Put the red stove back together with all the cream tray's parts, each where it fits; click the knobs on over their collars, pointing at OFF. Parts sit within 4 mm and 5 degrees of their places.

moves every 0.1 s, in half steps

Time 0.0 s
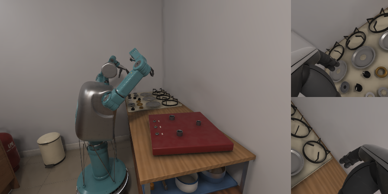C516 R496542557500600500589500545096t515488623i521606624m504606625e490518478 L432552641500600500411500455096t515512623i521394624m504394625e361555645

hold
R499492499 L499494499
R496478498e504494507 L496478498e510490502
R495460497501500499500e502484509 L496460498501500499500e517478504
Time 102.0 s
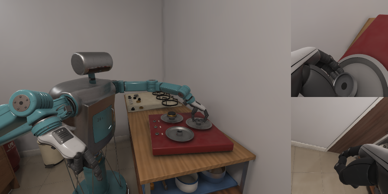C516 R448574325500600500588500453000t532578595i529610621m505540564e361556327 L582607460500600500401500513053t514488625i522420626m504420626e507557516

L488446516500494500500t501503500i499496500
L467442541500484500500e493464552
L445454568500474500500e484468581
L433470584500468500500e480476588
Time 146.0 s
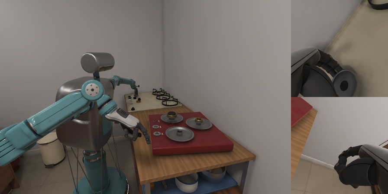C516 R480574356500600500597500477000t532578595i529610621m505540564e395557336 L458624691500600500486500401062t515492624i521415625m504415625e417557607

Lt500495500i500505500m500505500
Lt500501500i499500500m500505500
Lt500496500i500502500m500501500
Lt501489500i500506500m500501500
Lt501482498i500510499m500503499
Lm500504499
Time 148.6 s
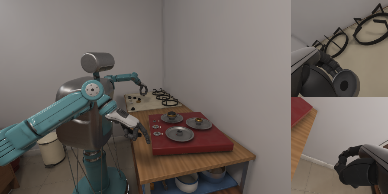C516 R480574356500600500597500477000t532578595i529610621m505540564e395557336 L487595602500600501428501430057t515489624i521417625m504417625e399554605

L536492393497522500500e567498509
L534492391499524501500e575500508
L534494391499524501500
L536494393500522500500
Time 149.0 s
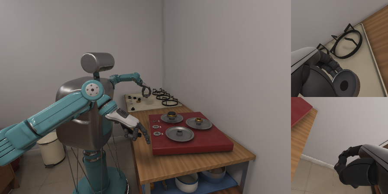C516 R480574356500600500597500477000t532578595i529610621m505540564e395557336 L495594578500600500417500444057t515489624i521417625m504417625e415554607

L534494394500522500500
L534494391500524500500
L534496391500524500500
L536496393497524500500e601494469
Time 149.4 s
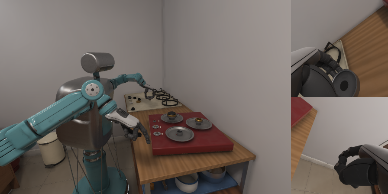C516 R480574356500600500597500477000t532578595i529610621m505540564e395557336 L503593555500600501409501459057t515489624i521417625m504417625e437553604

L536498393497522500500e600490459
L536496393500522500500
L533498393500524500500
L534498391499524499500
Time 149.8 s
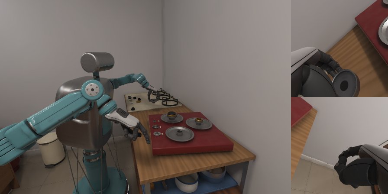C516 R480574356500600500597500477000t532578595i529610621m505540564e395556336 L511592532500600500403500475057t515489624i521417625m504417625e459552593

L534498391499522499500e582494432
L533500393500522500500e575492428
L534500394500522500500e566496424
L536500393499524499500t500484499m500507499e558498421
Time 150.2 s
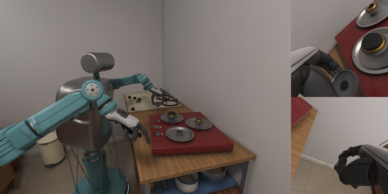C516 R480574356500600500597500477000t532578595i529610621m505540564e395556336 L519592509500600501400500491057t515489624i521417625m504417625e475551578

L534500391499524499500
L534502391499522499500
L536504393499522499500
L536504393499524499500
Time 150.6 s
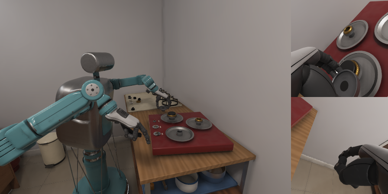C516 R480574356500600500597500477000t532578595i529610621m505540564e395556336 L526593485500600500400500508057t515490624i521417625m504418625e486551559

L534504394499524499500e526498415
L534504394499522499500e520496412
L536504393499522499500e515500409
L536508393499524499500e509506406
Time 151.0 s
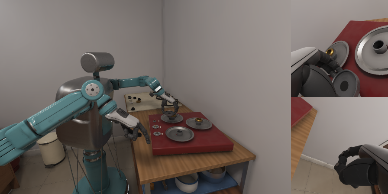C516 R480574356500600500597500477000t532578595i529610621m505540564e395556336 L534594462500600500403500525057t515490625i521417625m504418625e491551539

L537508394499524499500e502508404
L536510396499522499500e496508399
L534510400499520499500e487508396
L527510419499518499500e484508413
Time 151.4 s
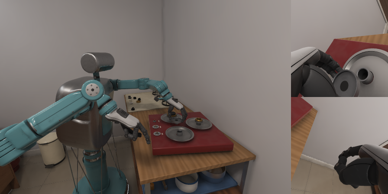C516 R480574356500600500597500477000t532578595i529610621m505540564e395556336 L541596440499600501409499541057t515490625i521417625m504418625e490553517

L522508443499512499500
L514504471497506497500
hold
hold
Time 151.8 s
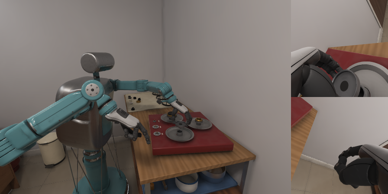C516 R480574356500600500597500477000t532578595i529610621m505540564e395556336 L544597432500600500411500546057t515490625i521417625m504418625e488554508

L501500501
L500504500
L496520498
L493536501
